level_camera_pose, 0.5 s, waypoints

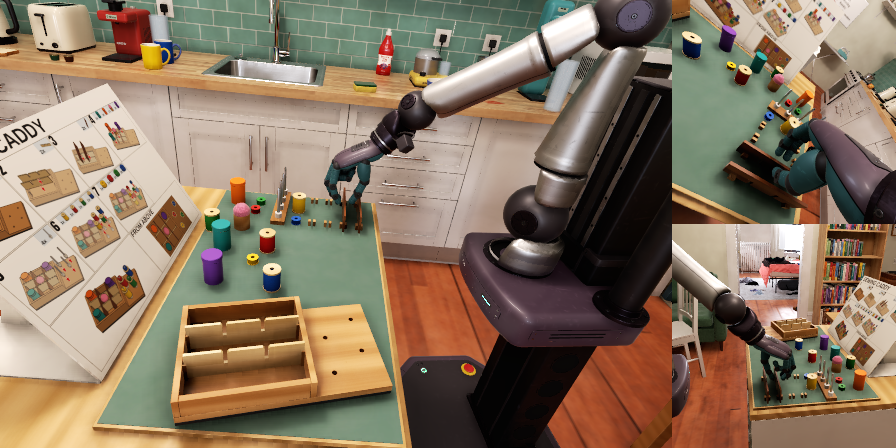R 60 404 777, -4 100 0, -100 -4 2, 15, tips 15 32 124, 24 62 125, 6 62 125, -10 40 66, -22 39 60. Base. Camera 1310, 5 52 85, 100 -10 0
R515601444496600500400496502015t500500500i500500500m500500500r500500500l500500500 B500500500

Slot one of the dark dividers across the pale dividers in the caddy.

R515605444495600500400495503016t499499500i500501500
